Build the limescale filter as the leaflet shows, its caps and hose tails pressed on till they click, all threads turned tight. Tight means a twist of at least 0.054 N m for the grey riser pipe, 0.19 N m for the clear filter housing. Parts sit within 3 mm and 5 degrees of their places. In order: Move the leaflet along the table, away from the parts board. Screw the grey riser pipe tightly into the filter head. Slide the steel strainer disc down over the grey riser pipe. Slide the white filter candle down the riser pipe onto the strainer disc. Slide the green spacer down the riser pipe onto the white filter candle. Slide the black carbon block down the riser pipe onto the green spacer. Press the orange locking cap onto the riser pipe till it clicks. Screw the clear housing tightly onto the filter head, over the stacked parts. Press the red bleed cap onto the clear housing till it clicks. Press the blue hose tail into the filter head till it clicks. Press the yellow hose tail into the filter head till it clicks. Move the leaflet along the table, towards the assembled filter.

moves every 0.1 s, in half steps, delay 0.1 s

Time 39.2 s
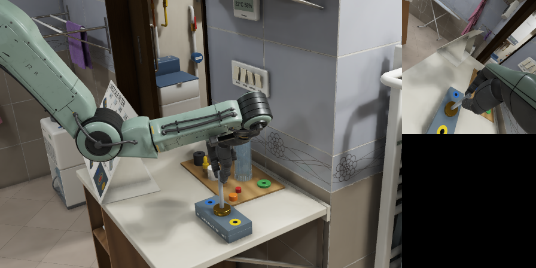C522 R503644532496600508457491590001t519541649i522569651m508552589r487548579e438596496

Rt502517495i503484494r500500496
Rm500500496
Rm500500496r500500497
Rm500500496r500500497
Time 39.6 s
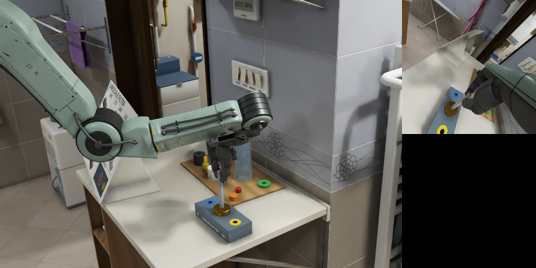C522 R503645532496600508457491590000t520542648i522568650m508552585r487548576e438596496

Ri502484494m500500496r500500497
Rm500500496r500501497
Rm500500496r500501497
hold
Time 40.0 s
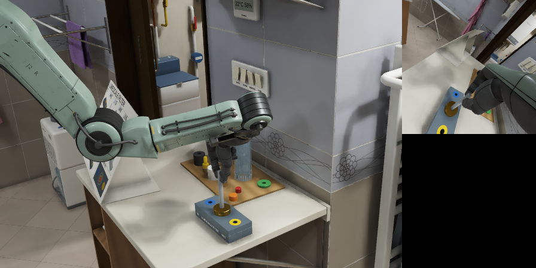C522 R503645532496600508457491590000t520542648i522567650m508552580r487548572e438596496

R498500499500506500500m500501498r500501497
R498500499500540500500
R498500499500576500500
R497500498501590498500m500501499r500502499
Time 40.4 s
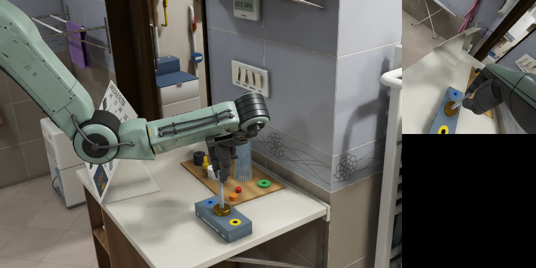C522 R503645532496600508468491594000t519542648i522567650m508553577r487550568e434598495

R497500501501592498500
R499500502501590498500
R499500502501582498500
R499500502499574497500
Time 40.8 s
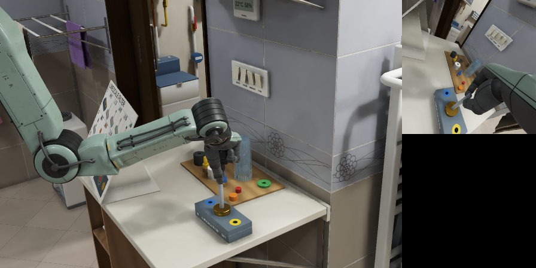C522 R503645532502600509535491593000t518542648i522567650m508554576r487552567e411607493

R500500500499570497500
R500498500499564497500
R499500502500560500500
R499500502500558500500t506516495i503485495
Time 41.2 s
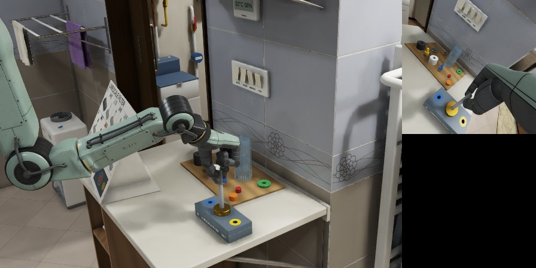C522 R503645532506600506577491563000t517542648i522567650m508554576r487552567e396610494

R499500502498558499500
R499500502498558499500
R499500502499556497500
R501500503498556499500
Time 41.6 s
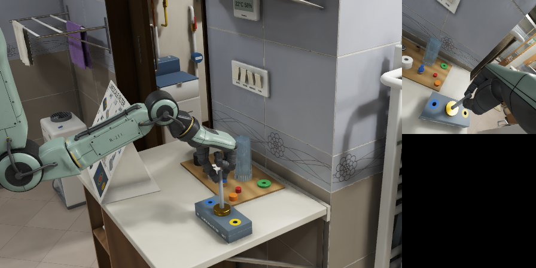C522 R502645532508600502597492525000t518542648i523567650m508554576r487552567e390610494

R501500503498558499500
R501500503498560499500
R501500503500562500500
R501500503500564500500
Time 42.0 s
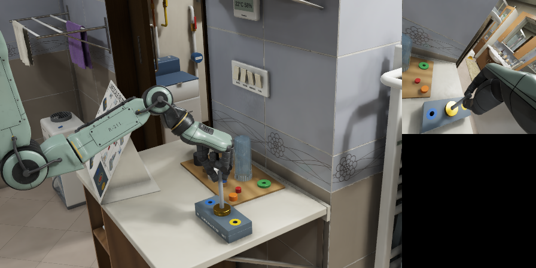C522 R502645532509600499599491487000t518542648i523567650m508554576r487552567e392610496

R502500504497570501500t507516495
R502500504497578501500
R502500504499584502500
R502500504499590502500
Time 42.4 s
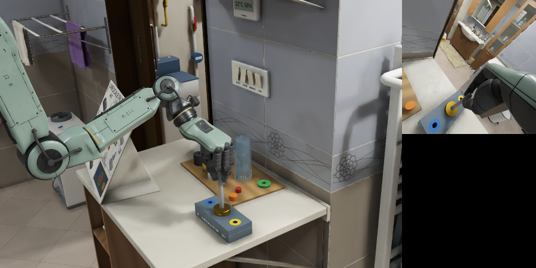C522 R502645531507600494575491435000t518542648i523567650m508554576r487552567e403608504

R502500504499584502500
R503498502497550501500
R503498502499518502500
Rt508516495
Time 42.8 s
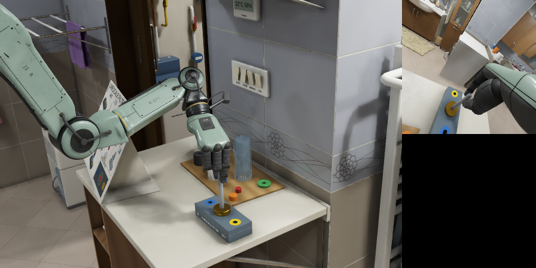C522 R502645532503600491532491406000t518542648i523567650m508554576r487552567e417603515

hold
Rt506511496i501490496
R503500502500498500500t501503499i500497499
Rt499500500i500501500
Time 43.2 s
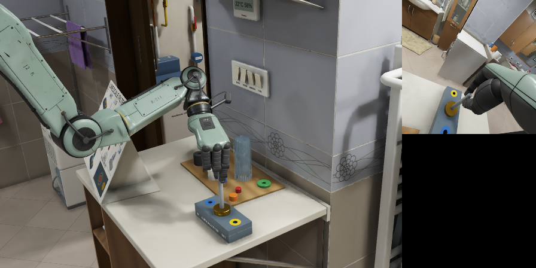C522 R502645532502600491529491405000t519542648i523567650m508554576r487552567e418602515

R502498501500496500500t499499500
R502500501500488500500t500499500
R502500501500454500500i500501500
R500500500500422500500t501497500i500503500
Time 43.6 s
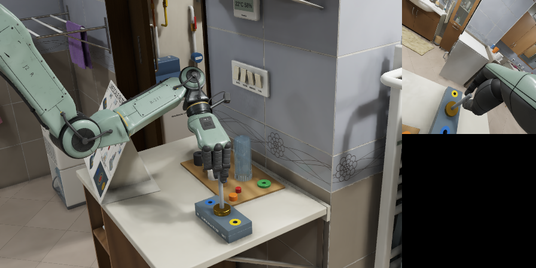C522 R502645532503600491533491406002t518540648i523569651m508554576r487552567e417603515

R495500497500412500500t501495500i499507499m500499505r500498504
R495500497501412498500m500499507r500497507
R498500499501420498500t501498500i498504500m500500507r500497508
R500500500501428498500t501500500m499501505r500499507
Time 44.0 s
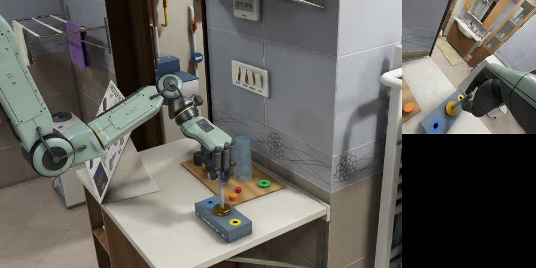C522 R502645532506600494581491443009t519536648i522574650m508553580r487550571e401609503

R500500500501432498500m499501504r500500505
R500500500501438498500
R499500497501442498500m500500502r500500502
R499500497503444499500m500500502
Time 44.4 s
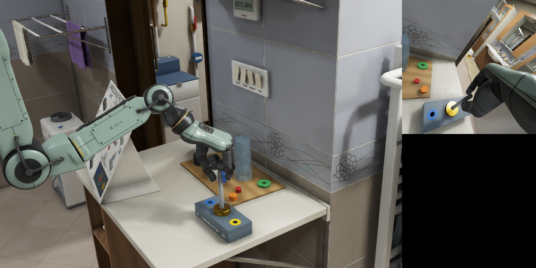C522 R502645532509600498599491490010t519536648i521576650m508554586r487549579e392610495

R501500498503446499500
R500500500500446500500m500499502
R500500500500446500500
R501500498502444501500
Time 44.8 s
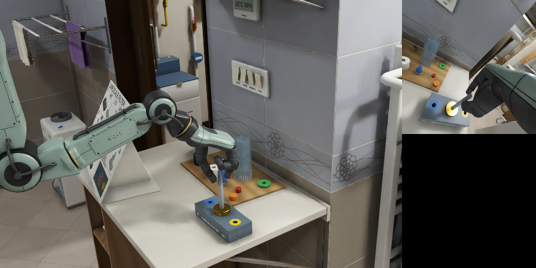C522 R502645532509600502595491531010t519536648i521576650m508554588r487549580e390610493

R501500498502444501500m500499501
R501500498502440501500
R503500499500436500500
R503500499500434500500
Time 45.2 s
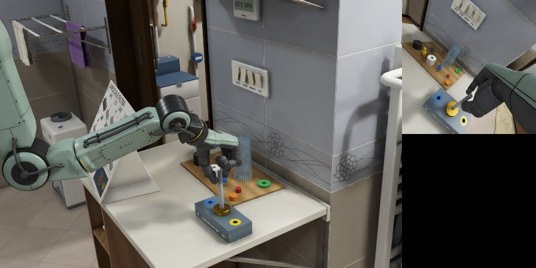C522 R502645532507600506572491568009t519536648i521576650m508552589r487549580e397610494

R500502500501426503500
R500502500501418503500
R503500499499412502500
R504500501499406502500
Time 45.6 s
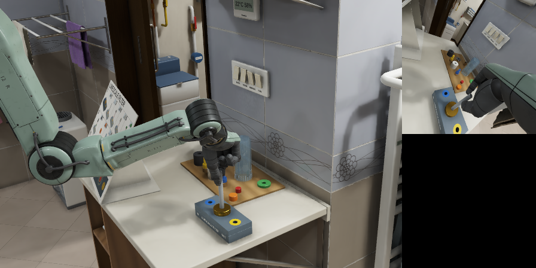C522 R502645532503600509533491594009t519536648i521576650m508552589r487549580e414606493

R502498501501430503500
R500498500501468503500
hold
R497498501
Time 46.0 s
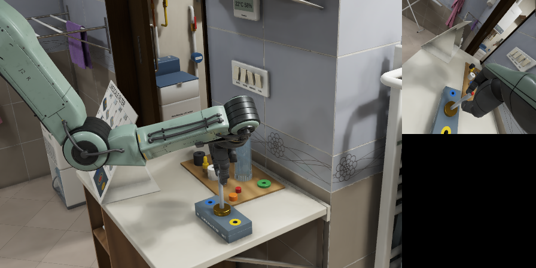C522 R503645532498599510477490597009t519536648i521576650m508552589r487549580e431600494

hold
hold
hold
R503502499
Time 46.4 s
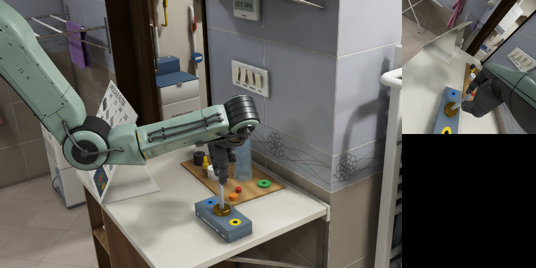C522 R502645532498600509477490597009t519536648i521576650m508552589r487549580e431600494

hold
hold
hold
hold
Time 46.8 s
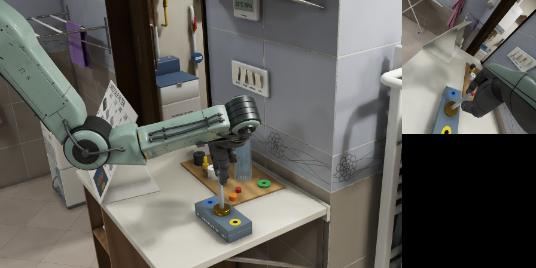C522 R503645532498600509477490597009t519536648i521576650m508552589r487549580e431600494

Rt500501500i500497500
R500500500498502499500t500504500i500494500
Ri501494500
R499500502500504500500t500504500i501494500
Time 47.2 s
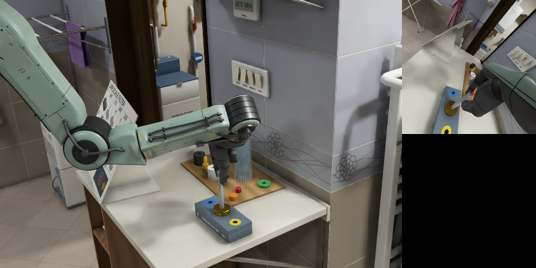C522 R503645532498600509477491597006t519537648i521573651m508552589r487549580e431600494

Rt500504500i501494500
R500500500500502500500t500504500i501494500
R498500499500502500500t500502499i500496498
R498502499500510500500t501508497i502490496m500500497r500500497
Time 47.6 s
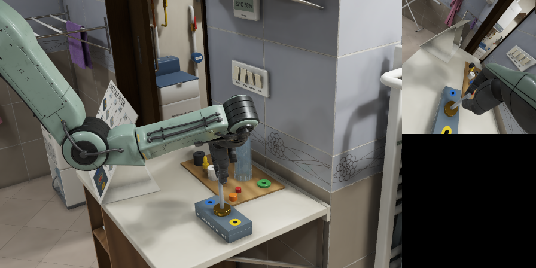C522 R503645532498600509480491597000t519541649i522568651m508552589r487549580e430600494

R498502499500540500500t502514495i503485493m500500496r500500496
R498500499500572500500t502515495i503484494
R497500498500586500500m500500496r500500497
R497498498500586500500m500500496r500500497
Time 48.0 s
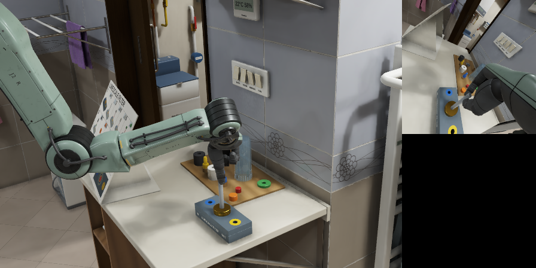C522 R503645532500600509508491599000t518542648i523566650m508552586r487549576e421604493

R497498501501580498500t504514496m500500496r500500497
R499500502499572497500m500500496r500500497
R497498501499568497500t505514496m500500496r500501497
R497498501499564497500
